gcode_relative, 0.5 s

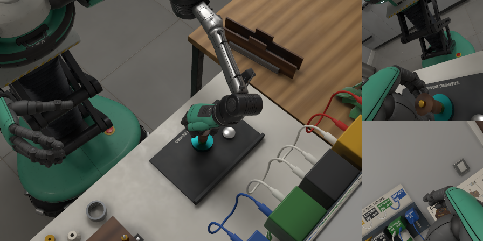R 511 -100 413, 63 77 -12, 76 -57 33, 96, tips 15 -12 123, 21 106 124, 4 106 125, -13 107 122, -28 104 102. L 562 216 92, 7 3 -100, 86 50 7, 30, tips 15 -25 124, 23 -69 125, 5 -70 124, -10 -43 56, -22 -41 51. Base. Camera 946 -171 1128, -37 30 -88, 63 78 0

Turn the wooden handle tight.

T2 G91 G1 X0.2 Y-0.6 Z0.3 A-0.2 B0.4 C-36.6 S15.1
